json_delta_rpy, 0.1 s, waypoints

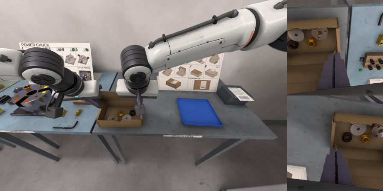R 455 -14 127, 40 -2 -91, 11 99 3, 2. L 467 175 125, 41 -4 -91, 2 100 -4, 2. Base. Head -5 43. Camera 152 -8 457, 73 -7 -68, -9 -100 0

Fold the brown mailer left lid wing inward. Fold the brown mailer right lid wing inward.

{"right": {"position": {"x": -8.2, "y": -0.2, "z": -10.6}, "rotation": {"roll": -1.1, "pitch": -5.9, "yaw": 1.1}, "grip": 0.02}, "left": {"position": {"x": -8.1, "y": 0.7, "z": -8.6}, "rotation": {"roll": 0.5, "pitch": -6.1, "yaw": -1.0}}}
